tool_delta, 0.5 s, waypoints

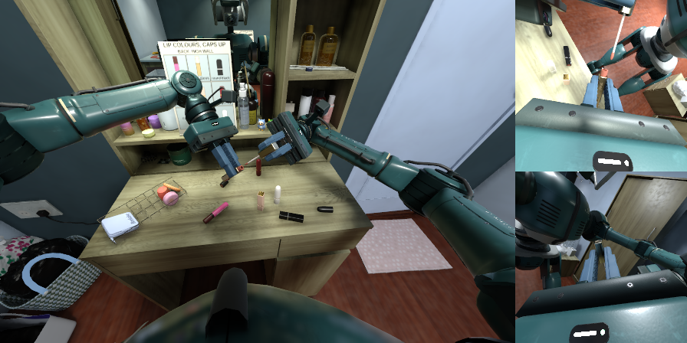R 21 184 271, -56 -20 -81, -52 -68 52, 14. L -54 258 300, 51 68 -53, -56 -20 -80, 13. Base. Head -7 41. Camera 1212, 0 66 75, 100 0 0

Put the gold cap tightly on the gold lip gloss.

R459498495501498500487 L500500500500500500487 B500500500
